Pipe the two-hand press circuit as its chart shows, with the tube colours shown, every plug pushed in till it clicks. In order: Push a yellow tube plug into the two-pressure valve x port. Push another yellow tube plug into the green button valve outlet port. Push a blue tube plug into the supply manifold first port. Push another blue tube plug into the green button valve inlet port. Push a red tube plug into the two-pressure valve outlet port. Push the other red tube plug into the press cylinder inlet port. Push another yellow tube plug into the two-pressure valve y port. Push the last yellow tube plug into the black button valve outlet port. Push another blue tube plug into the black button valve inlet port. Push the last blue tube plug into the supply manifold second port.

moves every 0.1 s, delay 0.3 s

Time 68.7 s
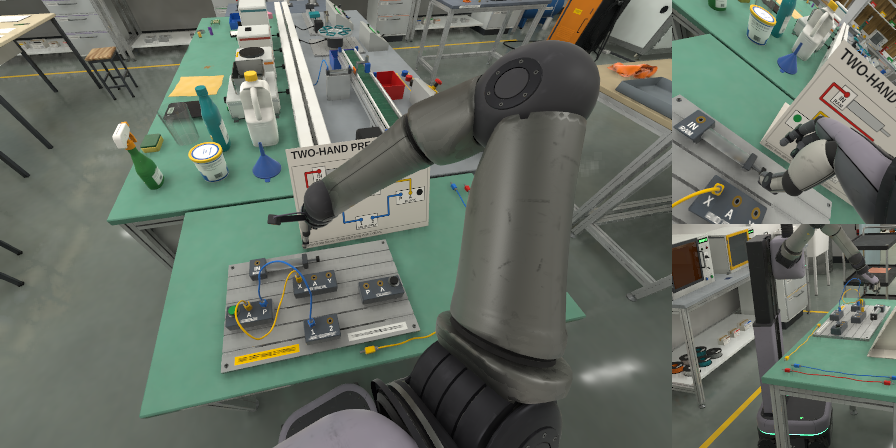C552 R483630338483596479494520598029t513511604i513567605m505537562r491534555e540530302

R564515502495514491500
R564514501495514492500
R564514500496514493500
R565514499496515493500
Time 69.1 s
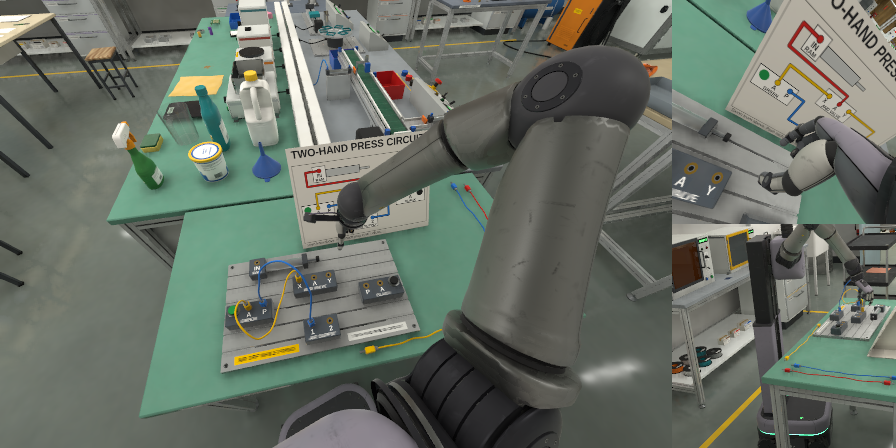C552 R506636339490596476514526596029t513511604i513567605m505537562r491534555e549531300

R565513498497515493500
R565513497497515493500
R566512497498515492500
R567512496498515492500
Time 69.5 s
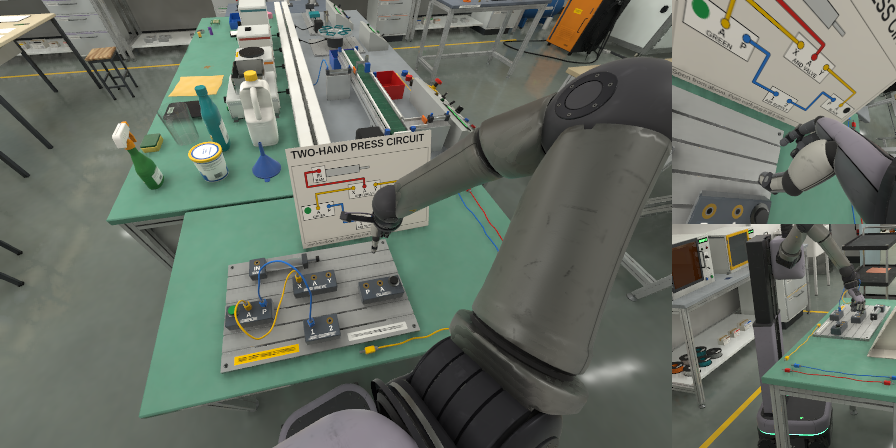C552 R528641339493596472533529590029t513511604i513567605m505537562r491534555e556532297

R566511495499515491500
R565511493499514491500e513506497
R564510493498514490500
R564509492498515490500
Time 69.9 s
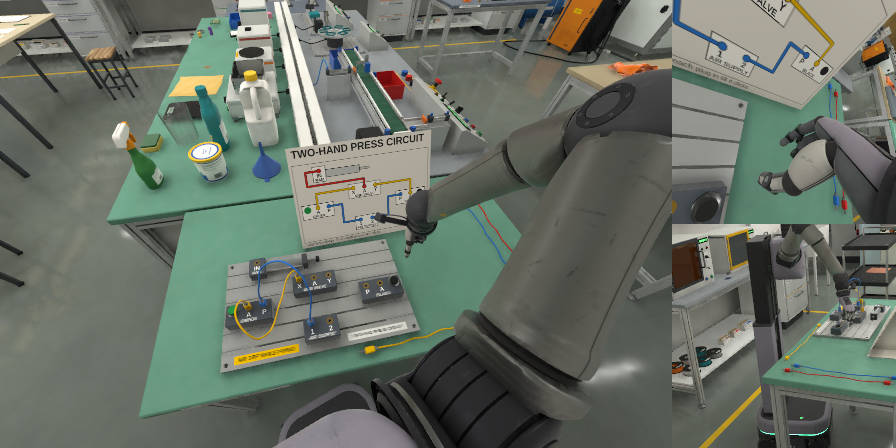C552 R552645338496596471551527582029t513511604i513567605m505537562r491534555e561533295

R564509491497515489500
R564509490497516489500
R565508489496516488500
R565508488495516487500
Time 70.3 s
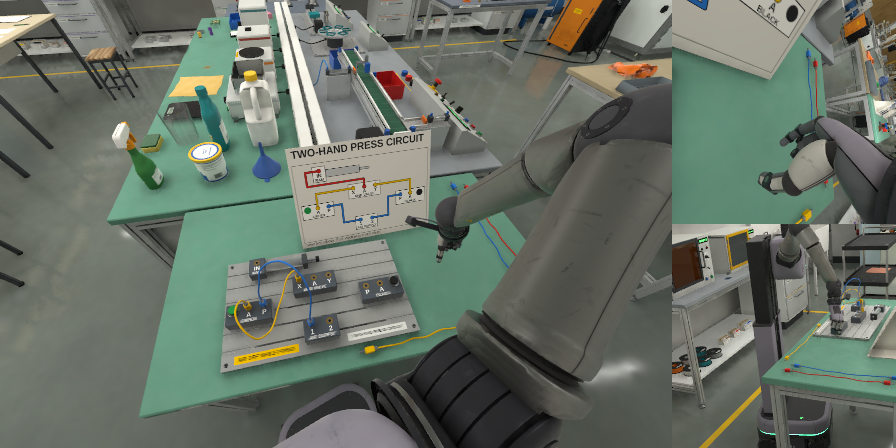C552 R574649335501595469567523571029t513511604i513567605m505537562r491534555e565536295

R565507487494516487500
R563507486494516487500
R563507485493516487500
R563507484492516487500
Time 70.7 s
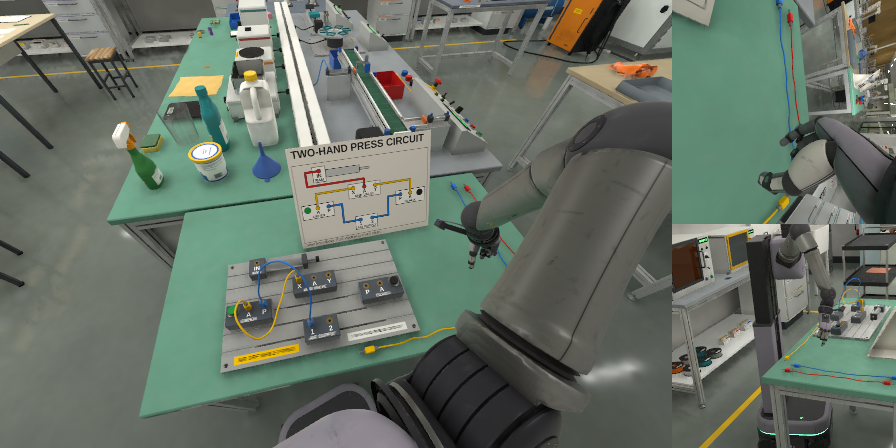C552 R597652331508592462582516555029t513511604i513567605m505537562r491534555e567542298

R560507484492516489500
R555506485493516490500
R547506485495515492500
R539505487497512494500
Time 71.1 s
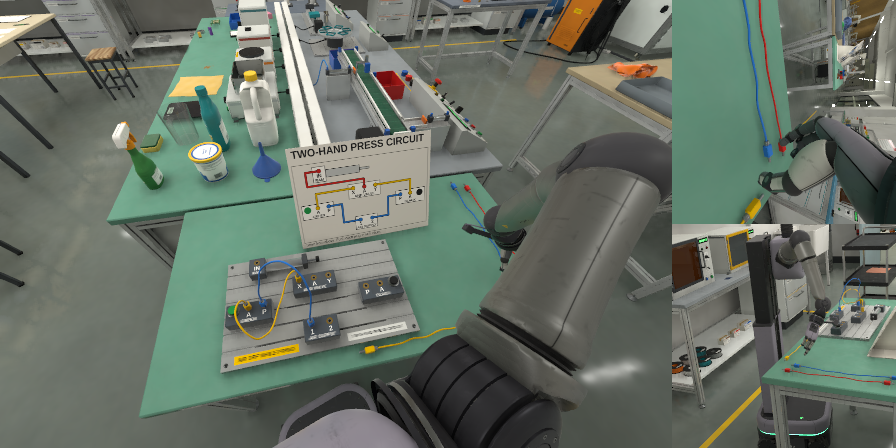C552 R619655326512587452593507537029t513511604i513567605m505537562r491534555e573552299

R529506489499508496500
R521506492499504497500
R512504495
hold
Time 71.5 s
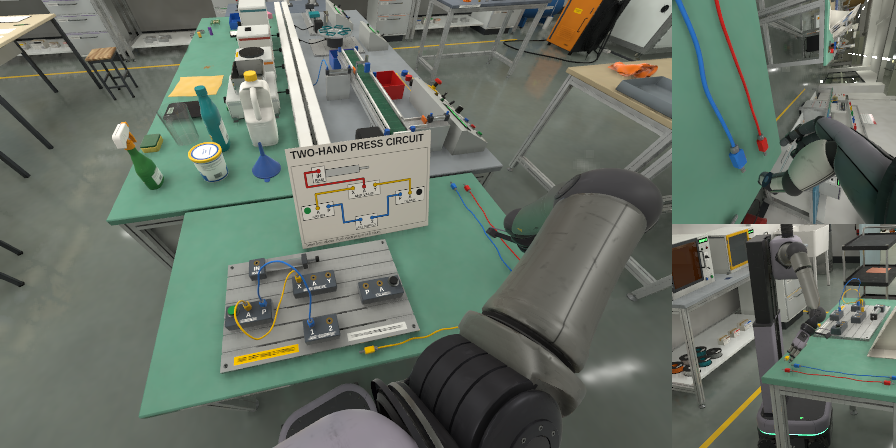C552 R634657321511583446598502522029t513511604i513567605m505537562r491534555e578562298

R500500499500500499500
hold
hold
hold
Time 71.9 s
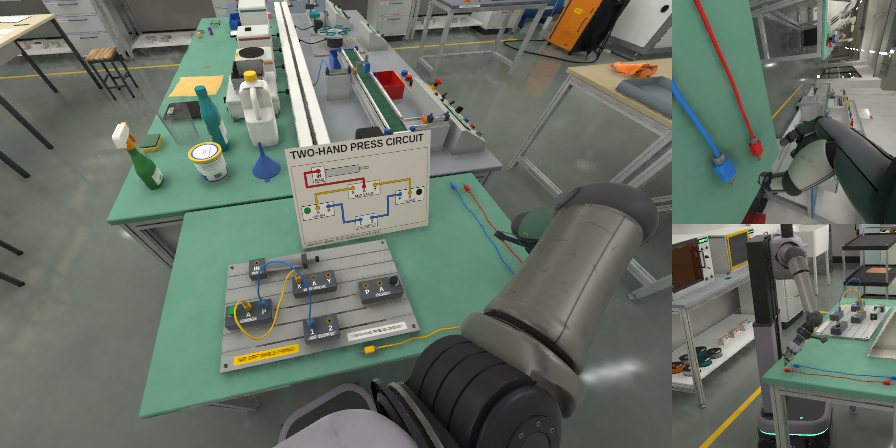C552 R637658320511583445598500520029t513511604i513567605m505537562r491534555e580565297

hold
R502507502t500504501i500496500
R504516503500501500500t500505501i500495500
R506521503t500505500i500495500
R505520502501501500500t500505500i500495500
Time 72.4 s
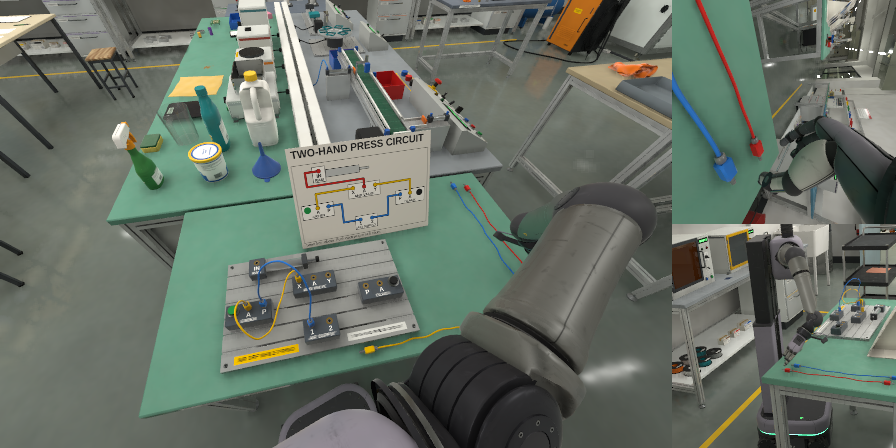C552 R637659320512583445598500521028t513512604i513567606m505537562r491534555e580565297

R503514500t500505500i500494500
R501508499i500494500
R499503499t500505500i500494500
Rt499505500i500494500
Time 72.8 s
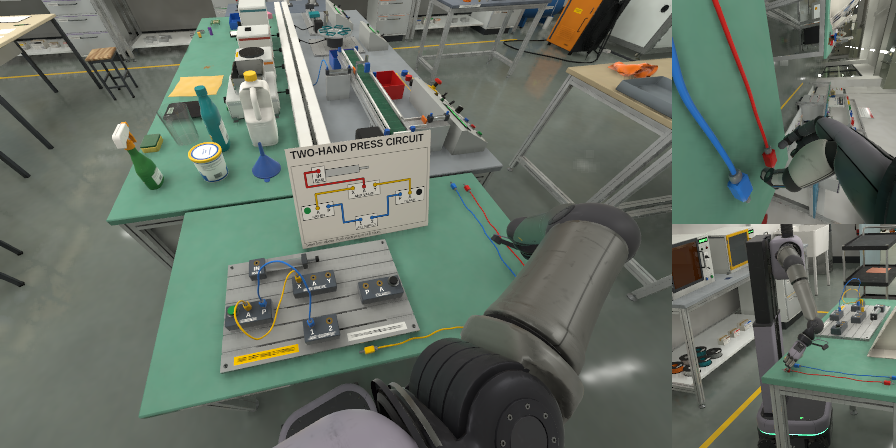C552 R639666321511583445598500519018t513518605i513560606m505537562r491534555e582574296

Rt499505500i500494500
Rt500505500i500494500
Rt501506500i501493500
Rt500506500i501493500
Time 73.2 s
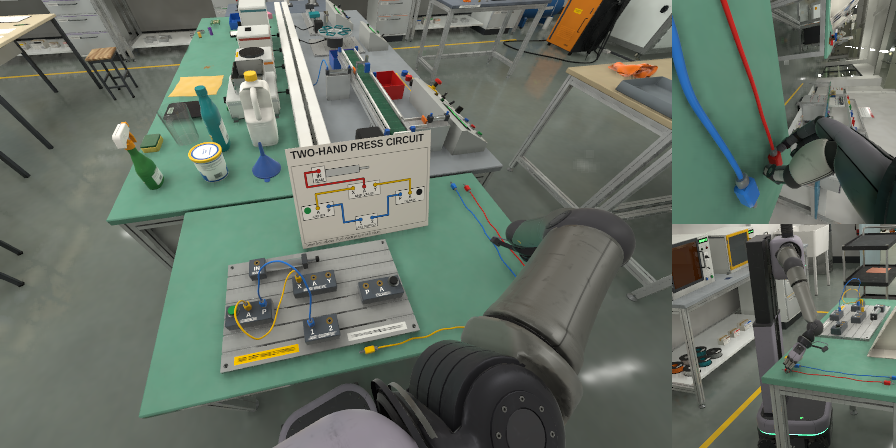C552 R639667321511583445598500519009t512523605i513553606m505537562r491534555e582575296

Rt500502499i501495499
R499500499t501508497i502490496r500500499
Rt502514495i503485494m500500497r500500497
Rt502519493i503482492
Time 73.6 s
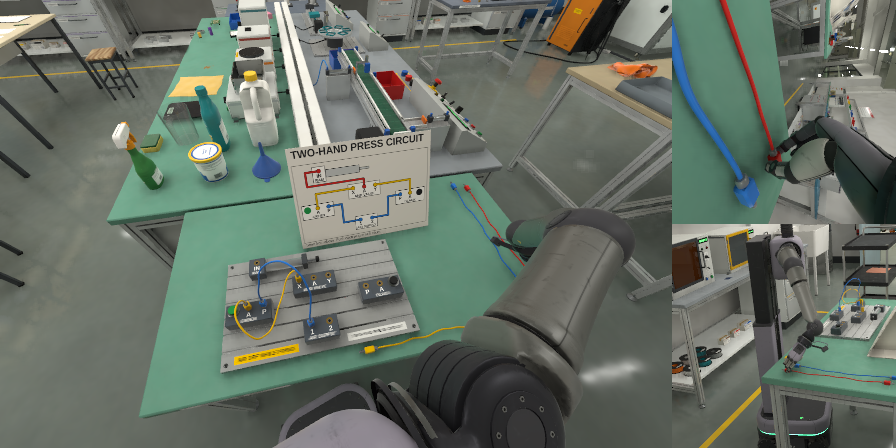C552 R639667321511583446598500519004t512526605i513550607m505537562r491534555e582575296

Rt502518494
Ri503482492m500500497r500500498
R498495500t502521492i504479490r500500498
R496488499500500501500m500500497r500500498
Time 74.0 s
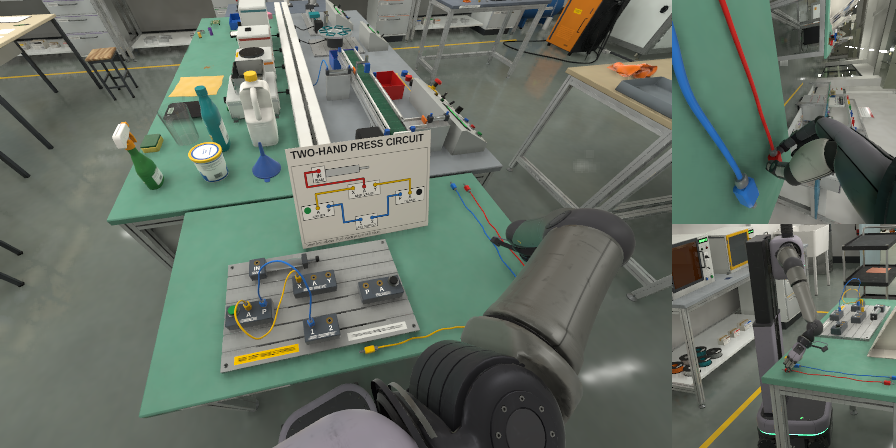C552 R639667321511583446598500519003t513527604i513548606m505537559r491534553e582575296

R493480500502499502500t502519493i503482492r500500498
R488475499506497504500t502513496i502488495m500500498r500500498
R485471498510496506500t502511497i500489496m500500498r500501498
R482470496513493508500t504513496i499486495m500500498r500501498
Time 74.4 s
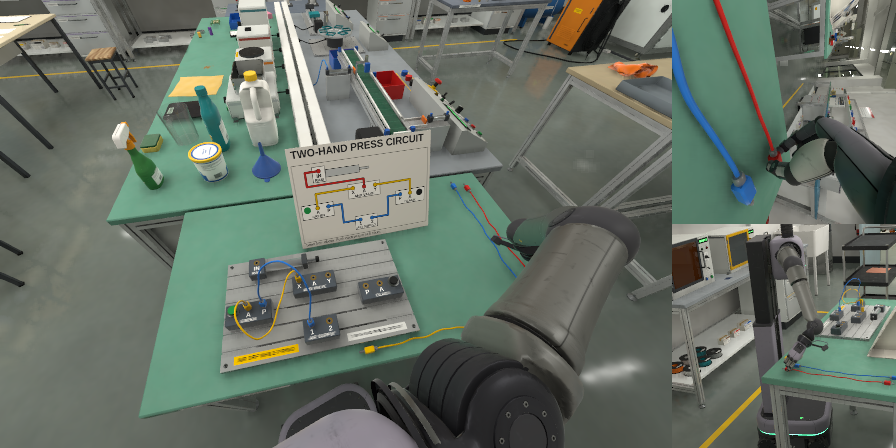C552 R638664321510584446598501520002t512527604i515548606m505537556r491534550e582572296

R479470496514491509500t504516495i501484494m500500498
R475473496514489511500t504518494i503482493m500501498r500501499e481452495
R471476497514488512500t504520492i504480491r500501499e479457495
R468479499513488513500t503522491i504478490e477463497
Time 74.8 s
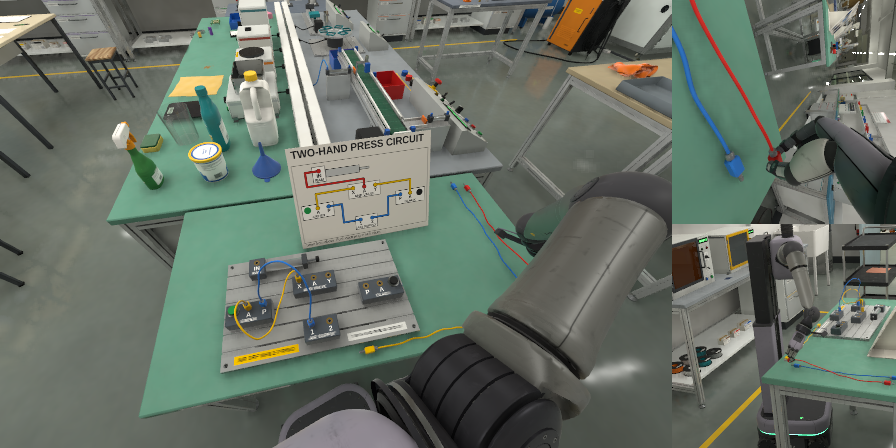C552 R632655321507591459596506528003t512527605i513548606m505537554r491535548e578554295

R464481500512487513500
R461483502511487513500
R457485503510486513500
R452487504510485514500e483478493
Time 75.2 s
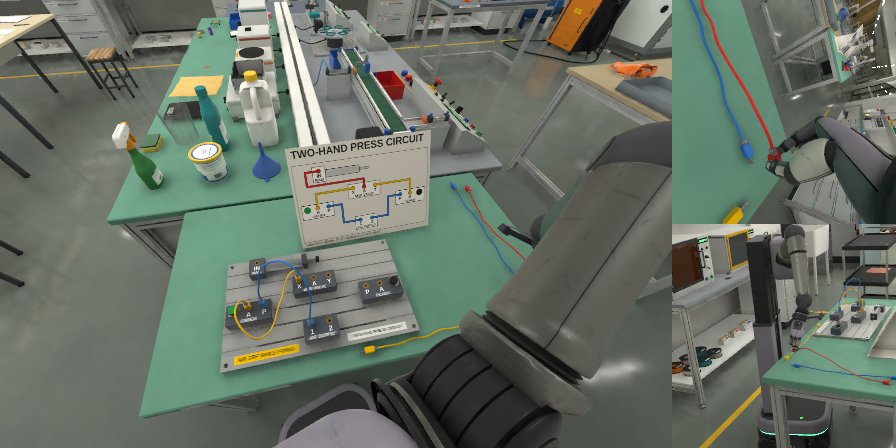C552 R622648322498597475589513544003t513528604i514548606m505538552r491536547e570540294

R448489504509484514500e469484508
R442491504508484513500t503519493i503480491e463488514
R438494504508484513500t503521492i504478490
R436495504509484512500
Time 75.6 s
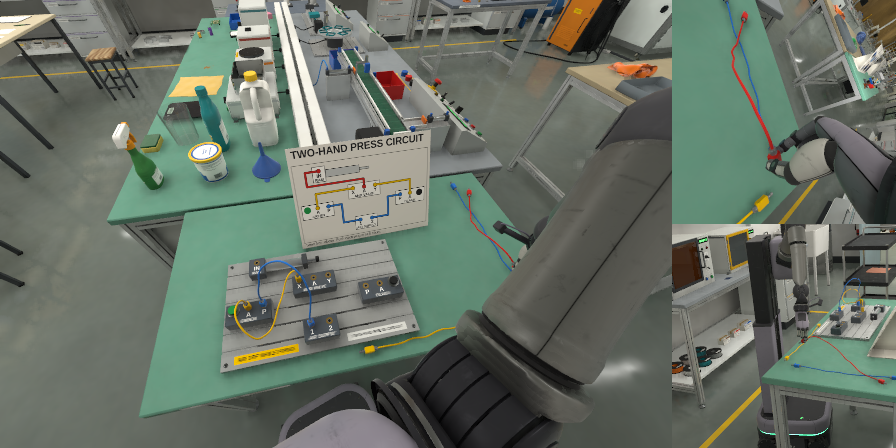C552 R606643324486598485577520561003t513528604i514548606m505538552r491536547e563532293

R437497504509484512500i504478490
R437498504509484511500
R435499505509484511500
R434499504510485512500e492497500
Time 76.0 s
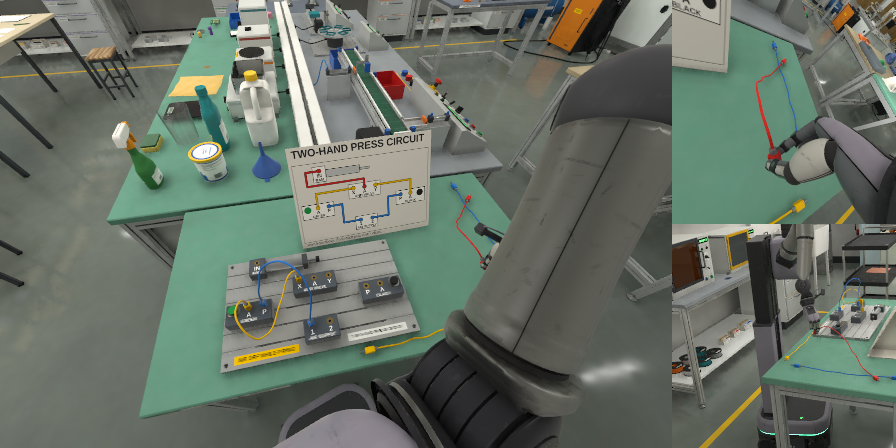C552 R585641326474596491561523576003t514528604i513548606m505538552r491536547e552528296

R434500503510486512500e497499500
R436500502510486513500e500502502
R436501502510486514500e502505504
R435502502510487515500e506509507
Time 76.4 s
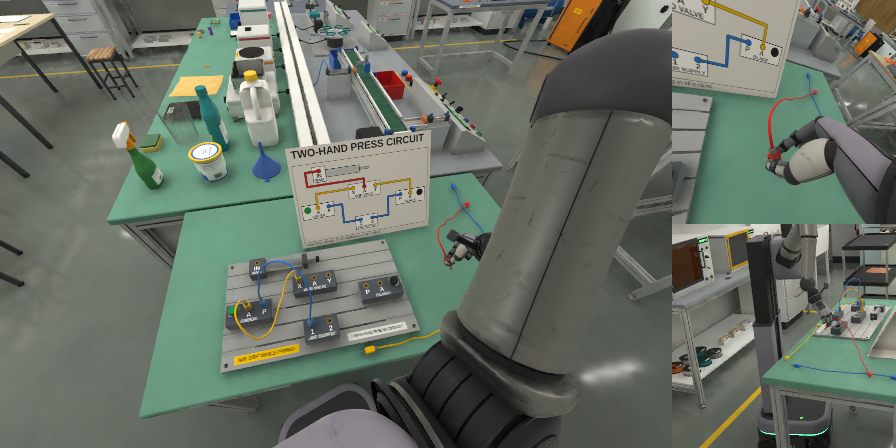C552 R562641327463593496543521588003t514528604i514548606m505538552r491536547e548527296

R435502501510487516500
R436502501509487516500
R437502500508488517500
R436503500508488518500
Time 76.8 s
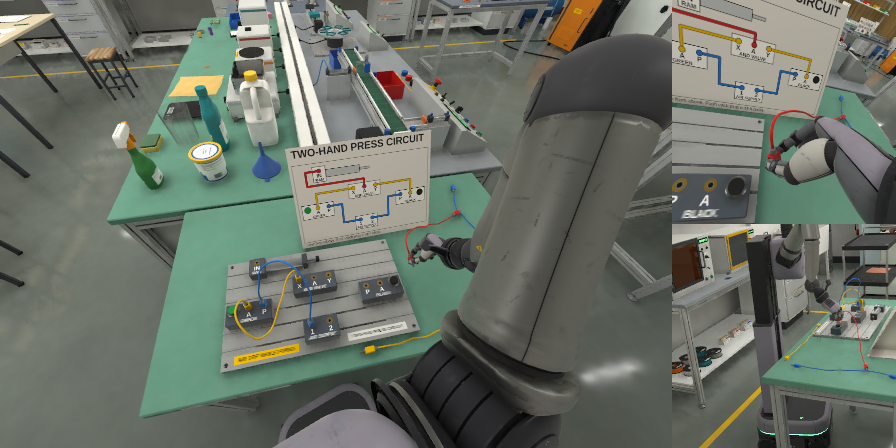C552 R539641329448585500525515596003t514528604i514548606m505538552r491536547e549529298

R436503499507488518500e515529516
R436503499507488519500
R437503498506490518500
R441504497505492518500
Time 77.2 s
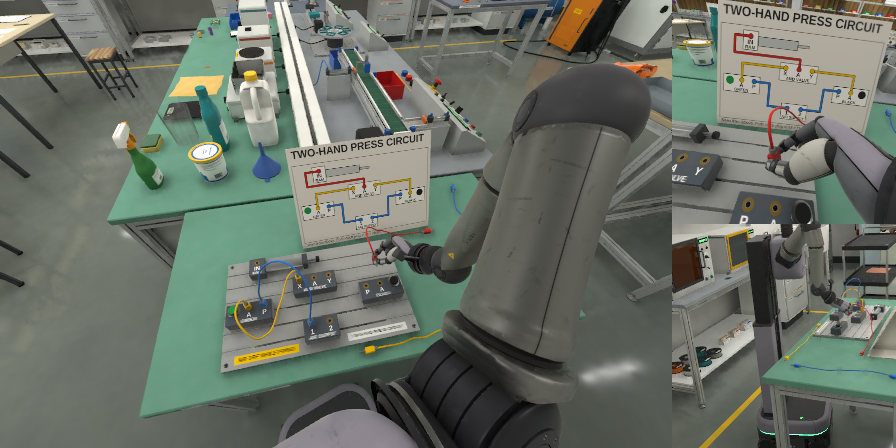C552 R517642329432573498507509599003t514528604i514548606m505538552r491536547e552537303

R446504496504495515500
R453505496503497511500
R461506496502499507500
R471508496501499504500
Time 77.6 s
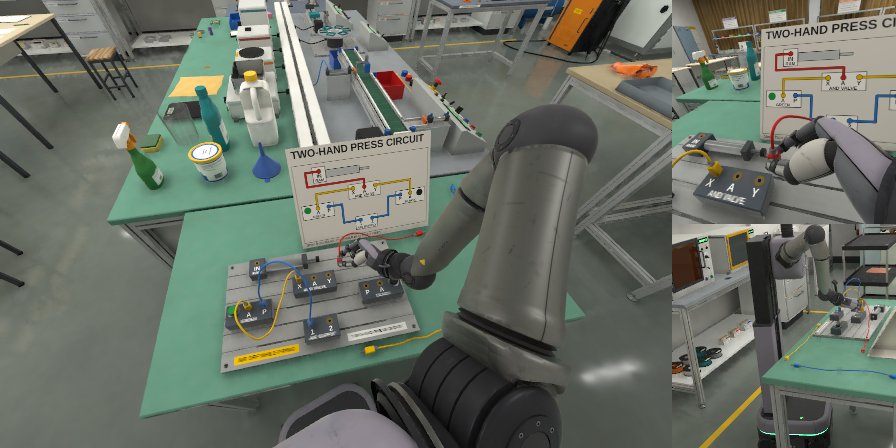C552 R496643328419558495496503600003t514528604i514548606m505538552r491536547e554549310

R481509497501500502500
R490506498t501515495i502484493
R495503498t501509497i501489496
hold
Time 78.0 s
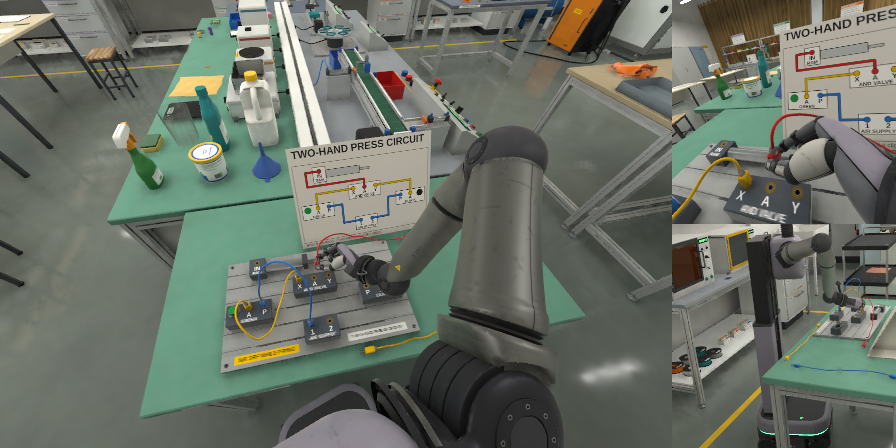C552 R485646327415553495494501600003t514528604i514548606m505538552r491536547e550557314

hold
hold
hold
hold
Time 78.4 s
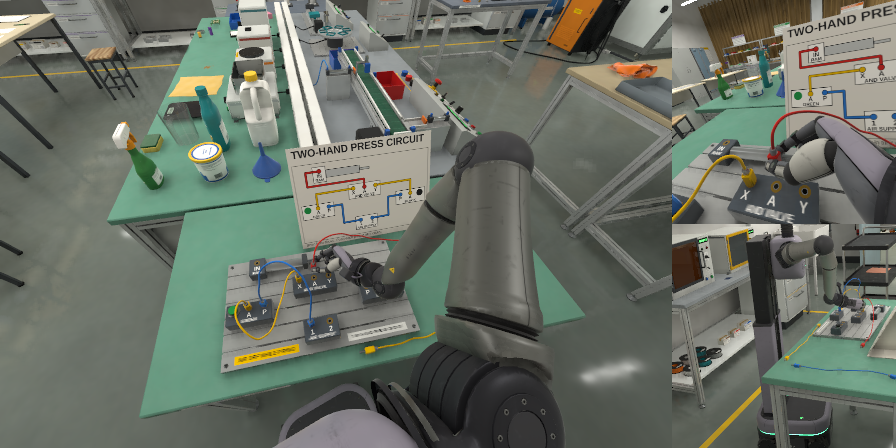C552 R483647327415552495495500600004t514527604i513548606m505538552r491536547e549558315

R499502497502500499500
R499505494504500497500
R498508492505500495500
R498508491505500495500
R498507493504500497500
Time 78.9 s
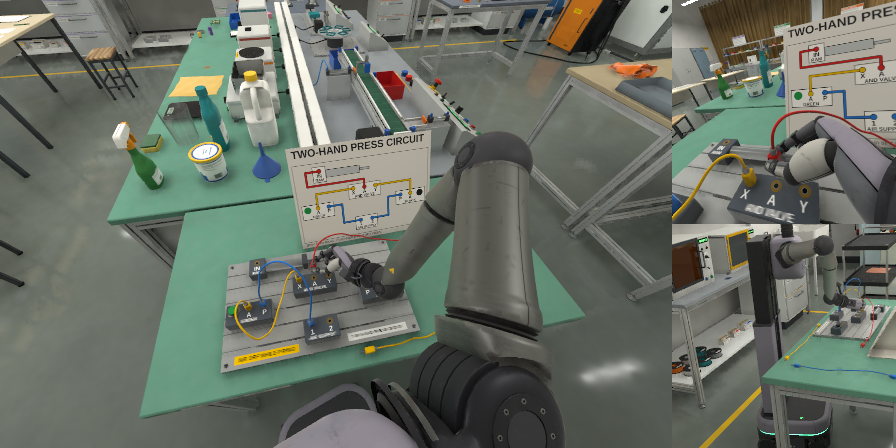C552 R483647326416553496494499600004t514527604i513548606m505538552r491536547e548559315

R499507496
R499506499e502509501
R500506499e502507501
R500504499t500510497
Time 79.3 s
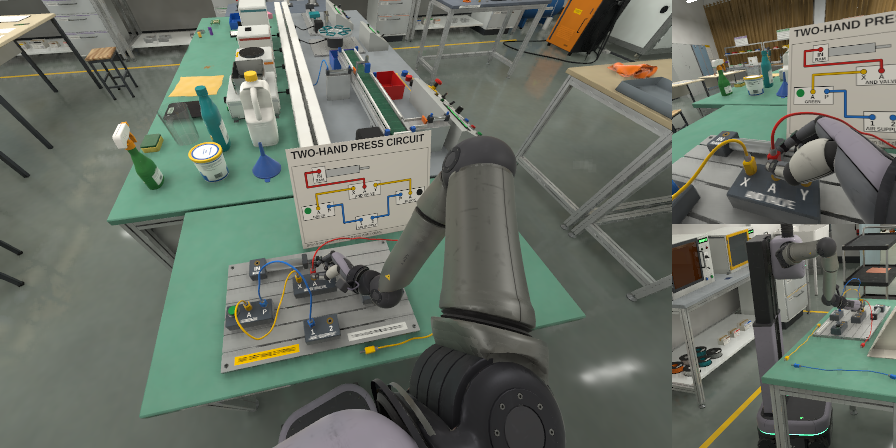C552 R483650324418557499494494600004t514527604i513548606m505538552r491536547e546561317

hold
Rt499511497i502488495
Rt499513496i502485494
Rt500516495i503484493
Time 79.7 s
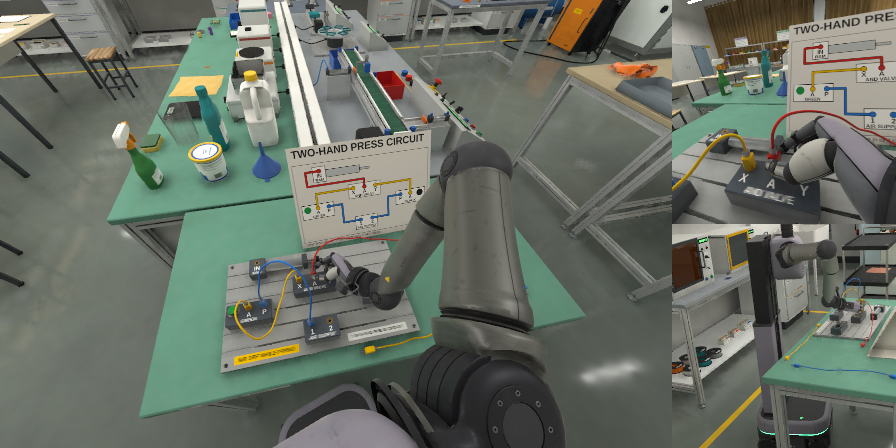C552 R483652324418557499494494600004t514527604i513548606m505538552r491536547e546563317

Rt500518494i503482493
R499502500t501526489i505475487
R498505500t502530486i503471483
R498508500t502531486
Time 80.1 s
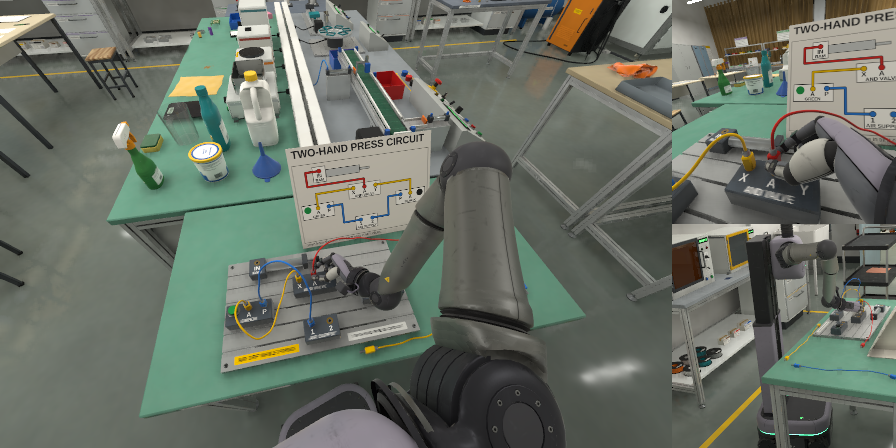C552 R483652324418557499494494600003t514527604i516548606m505538552r491536547e546563317

R498510499i505471483
R499510499
R500511498
R500511498
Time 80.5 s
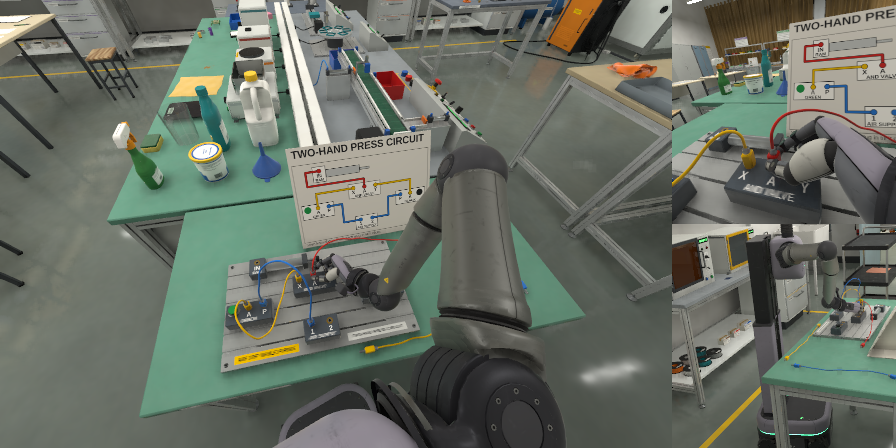C552 R483653324418557499494494600003t514527605i514547605m505538552r491536547e545565318

R499510497
R499507496
R499507496
R499507496t498528486i506470482
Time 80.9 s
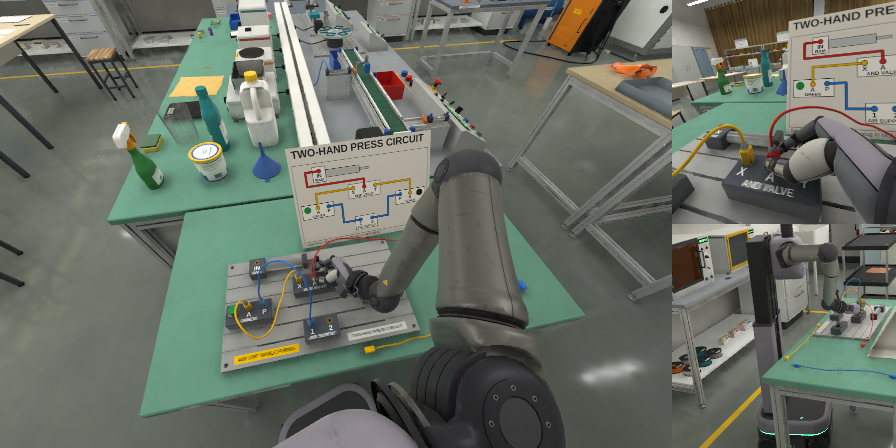C552 R483655324417556499495493600002t516528605i514548606m505538552r491536547e545567318

Rt500529486i506470483
hold
hold
R498503499t499522490i504475488
R498500501t499508497i501491497
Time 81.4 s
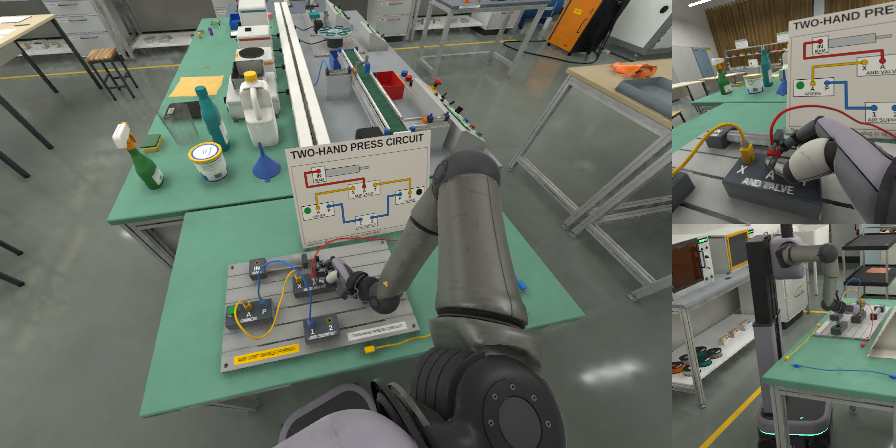C552 R483655324417556500495493600001t517530604i514549606m505538552r491536547e544567318

R498499501t500499500i500501500
R499498502t500498500i500502500
R501498501t500498500i500503500
R504497501t500497500i500504500
R508495500t498492500i499509500m500499504r500499504
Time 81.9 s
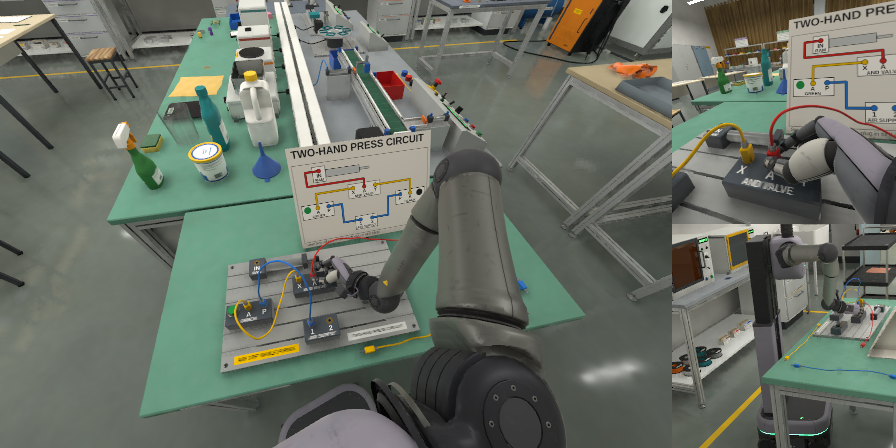C552 R483655324418557499494494600004t517527604i514551606m505538552r491536547e545566318

R511493500t496491500i499507500r500498505
R515491499500500499500t496495500i499504499m500499506r500498506
R518490498499500498500t497500500m500499506r500499504
R526489498498500496500m500500505r500500503
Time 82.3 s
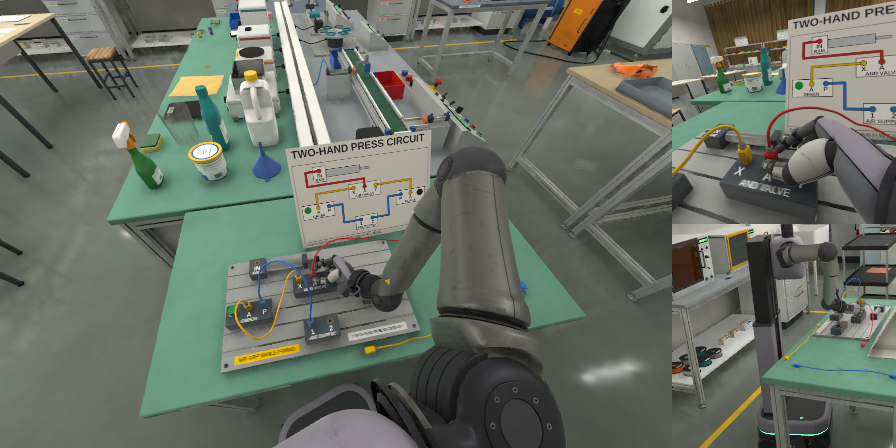C552 R485654324418557499494494600013t516521605i513557606m505537554r491535549e547564317

R533488498496500494500m500500503r500500502
R539488498495499489500
R541489499493499484500m500500501
R541491501493498480500
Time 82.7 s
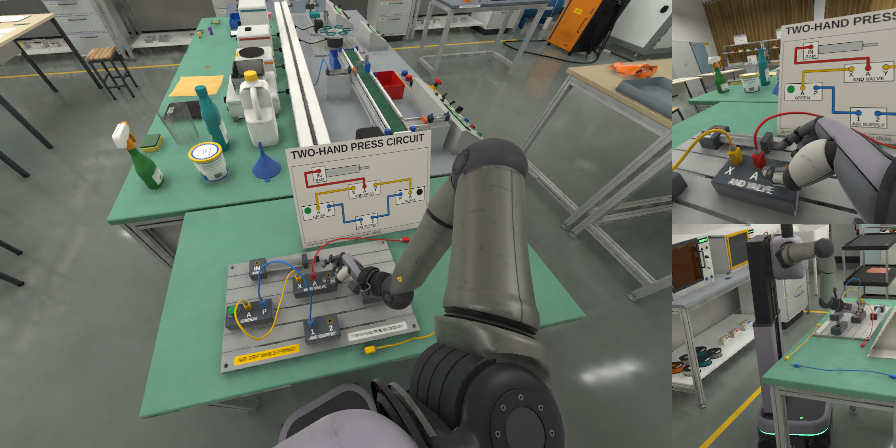C552 R492651324420560498494496600016t513519605i513559605m506536561r491534554e551557314

R540492503493498478500
R538494505493498478500e481462483
R536495507492498478500e481468483
R534495508492497479500
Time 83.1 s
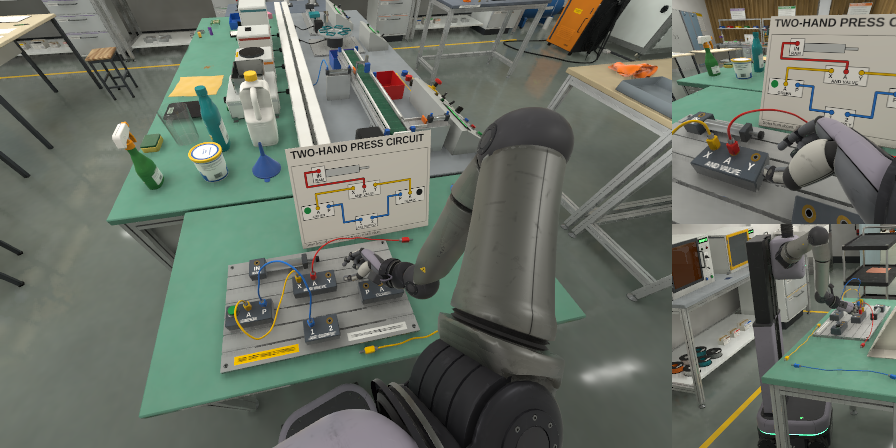C552 R507648324432573491492505600016t513520605i513559605m506536562r491534555e549542308

R533496510492496479500
R532496512492495479500
R531497515492495479500
R531498518493494479500
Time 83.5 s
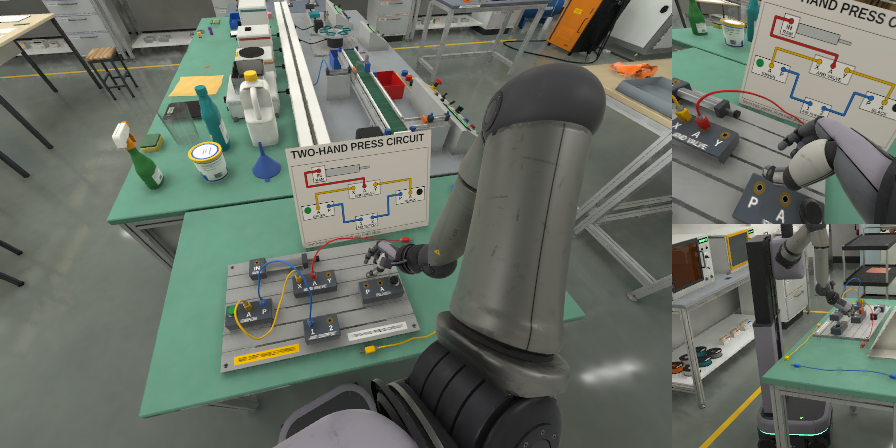C552 R520646326453586482492516598016t513520605i513559605m506536562r491534555e543532303

R531498521493493480500
R532498527496492480500
R532498533499491480500
R527499534503490480500e482507510
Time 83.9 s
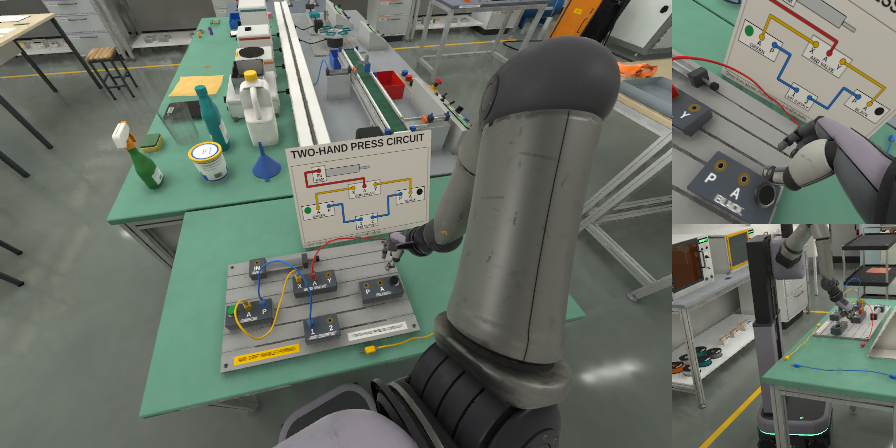C552 R532646331476593471491528596016t513520605i513559605m506536562r491534555e540529300

R521499532506490482500e508506505
R516500526509492484500e559508492
R512499522511493486500e580513485
R508498519513494486500e575520484
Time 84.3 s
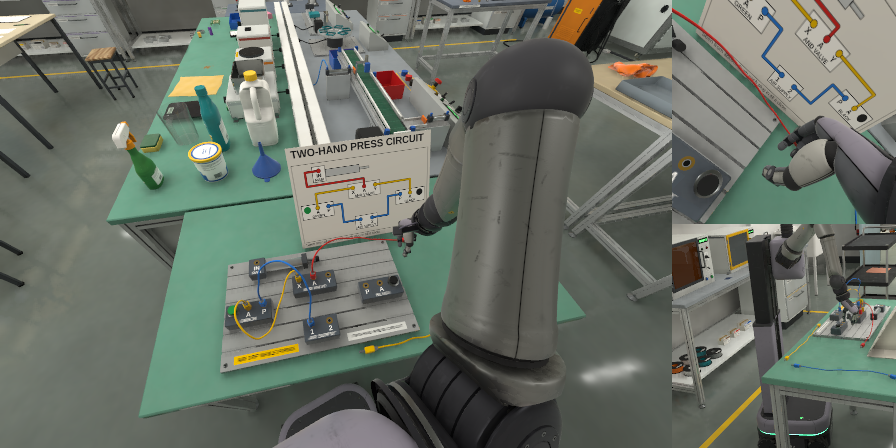C552 R544646341502595469487531594016t513520605i513559605m506536562r491534555e537531303

R504497519515495485500e552522490
R501498517515496484500e533521497
R501499515515497483500
R502500513514498482500
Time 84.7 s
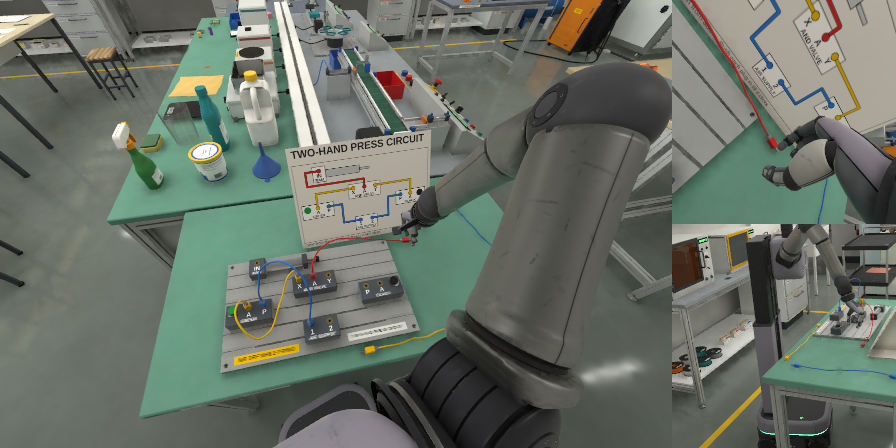C552 R548646350520596482484522596016t513520605i513559605m506536562r491534555e559536299

R502502511514498482500
R501504509512499483500
R501507506510499486500
R500507504507499490500
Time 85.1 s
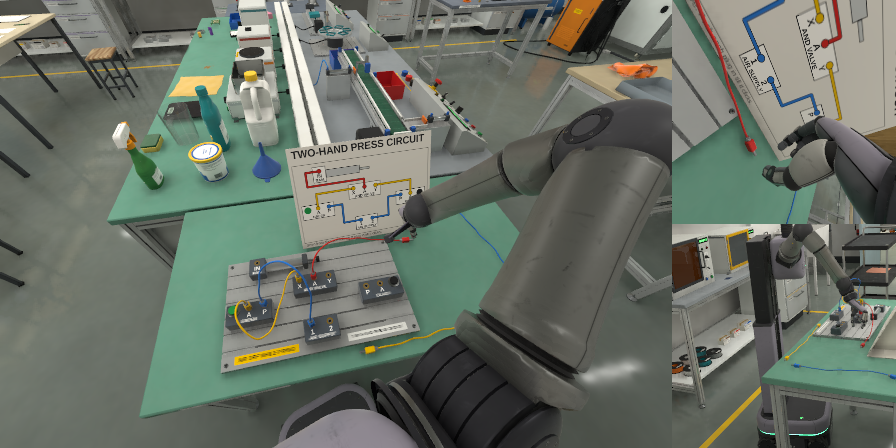C552 R550646355540591499483509598016t513520605i513559605m506536562r491534555e564542301

R500505501e499510506
R500502500502500498500
hold
hold
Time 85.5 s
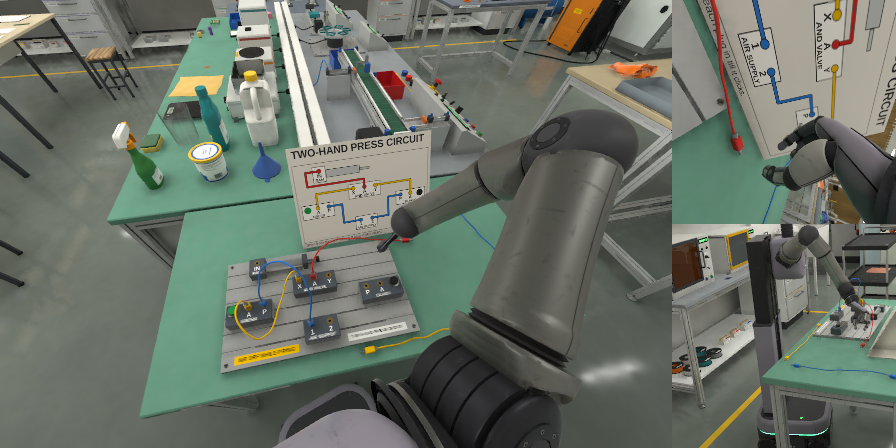C552 R551648358554584509483500599016t513520605i513559605m506536562r491534555e561546305

hold
R498512502499502502500
R497525504499504504500
R496535505499505505500
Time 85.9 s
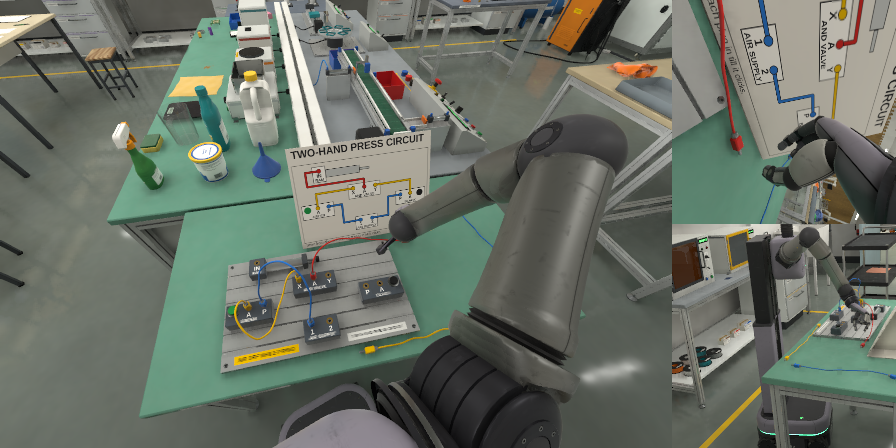C552 R551649358555583510483500599016t513520605i513559605m506536562r491534555e561547305

R497537505499505504500
R497533503500504503500
R498527501
R498517500
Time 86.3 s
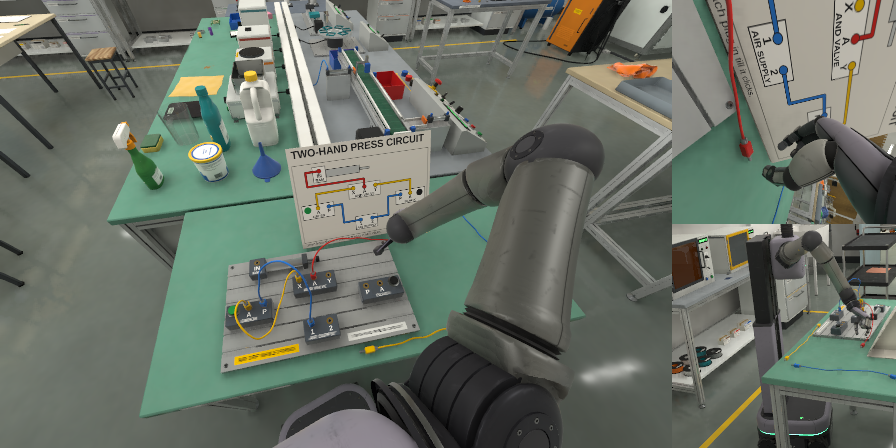C552 R550657360552585506487500599016t513520605i513559605m506536562r491534555e559555310

R499510500
hold
hold
hold
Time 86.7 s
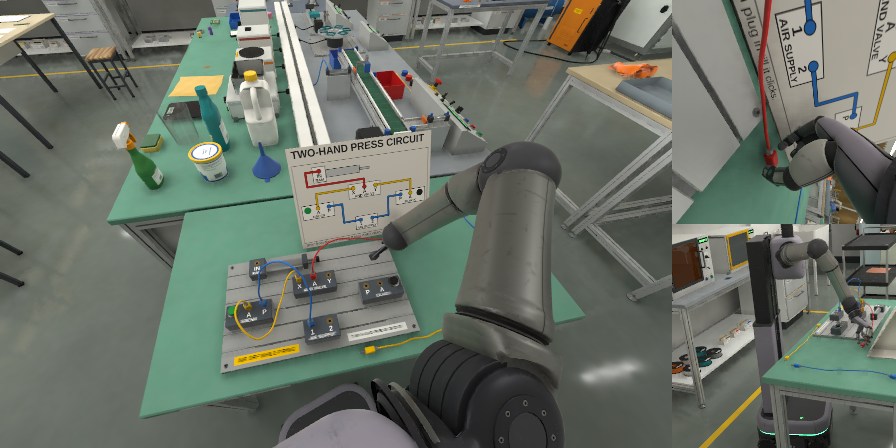C552 R550666360550586505490500600016t513520605i513559605m506536562r491534555e557561312

hold
R501499498t500505500i500496500e505501498
R501499497
Rt500505500i500496500
Rt500504500i500496500
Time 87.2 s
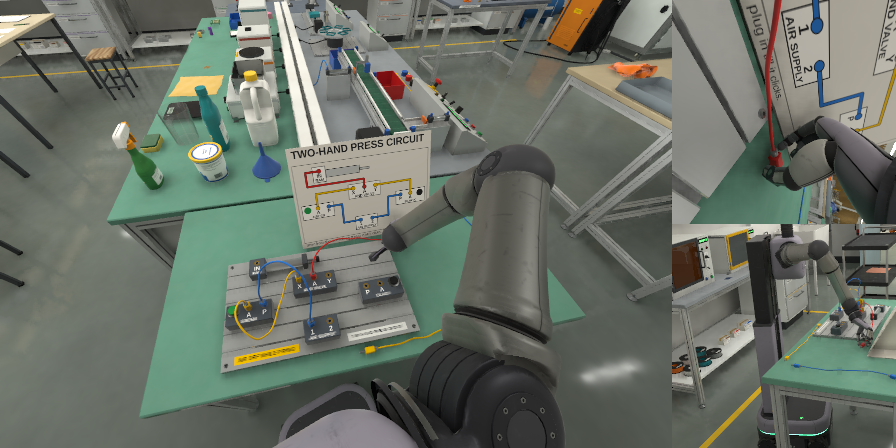C552 R550667360550586505490500600015t513520605i513559605m506536562r491534555e557562313

R500499499t500504500i500496500
Rt500504500i501496500
Rt500504500i501495500
Ri500497500
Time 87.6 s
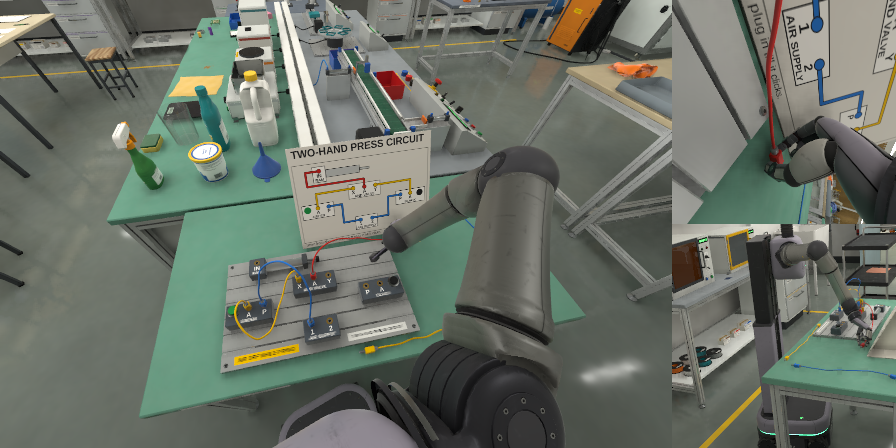C552 R550667360550586505490500600007t513526605i513554605m506536562r491534555e558562312

Rt500506498i500495498
Rt501512496i502489496m500500498r500500498
R499495499t502520492i503481492m500500497
R498488499499499501500t503524489i505476489r500500497
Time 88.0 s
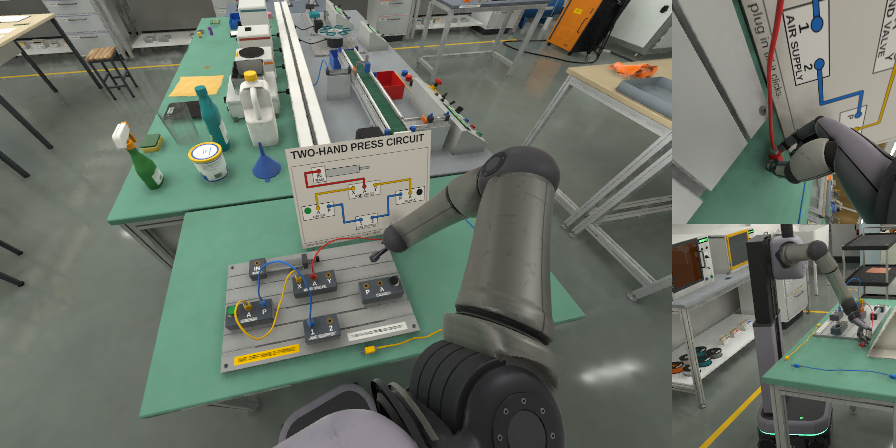C552 R550667360550586505490500600004t513528605i513552606m506536562r491534555e558562312

R495478500499499505500t503524489m500500497
R489469501498498511500t503525488i505476488m500500497r500500498
R481465501497496516500r500500498
R473465501496495519500i505475488m500500497r500500498e519476479
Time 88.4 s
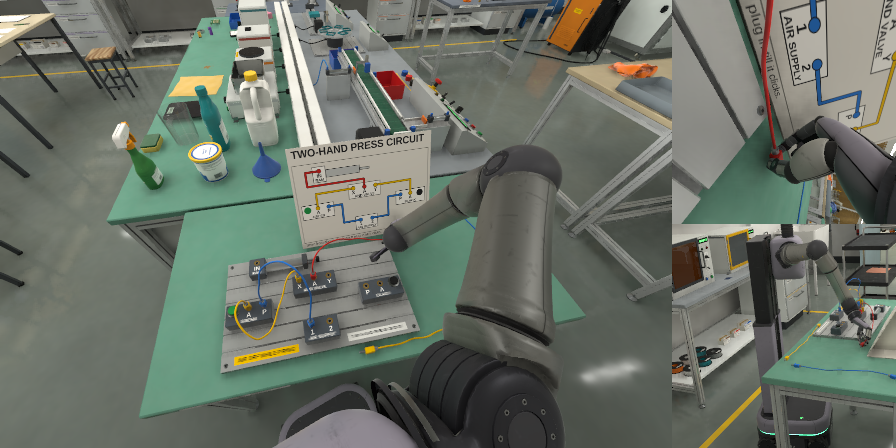C552 R550665360550587505490500599001t513530604i513550605m506536559r491534553e560559311

R464467501495495521500e512479483
R457470502494495521500m500500497r500501498e504482488
R451473501494495521500e497484494
R446477500494494521500
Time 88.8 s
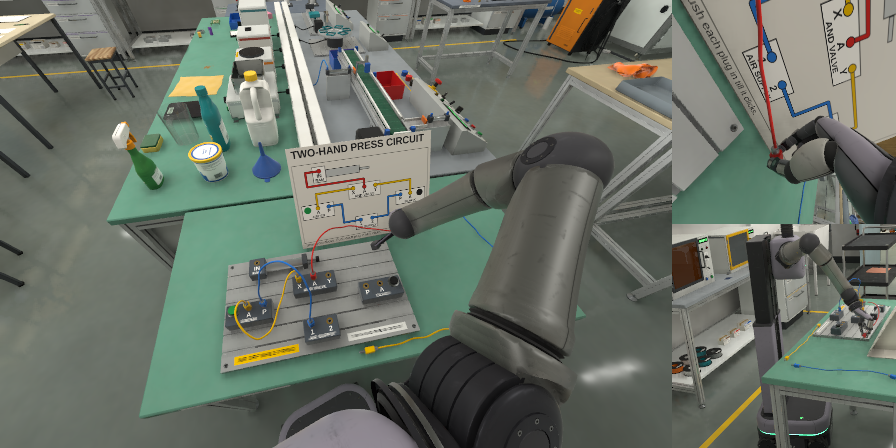C552 R543654361532595503485502599001t513530604i513551605m506537556r491534550e566550304

R442480499494494521500t502524489m500501499r500501498
R439483498494495520500
R437486497494495520500
R437489495494495520500
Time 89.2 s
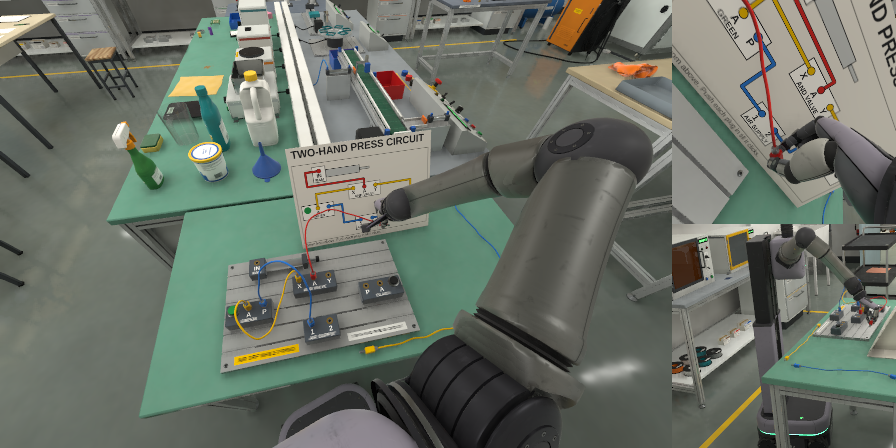C552 R525645361507600498478504597001t513531604i513551605m506537554r491535548e563545303

R437491493494495520500
R437493491494496519500
R437495490494496520500
R437497488494496520500
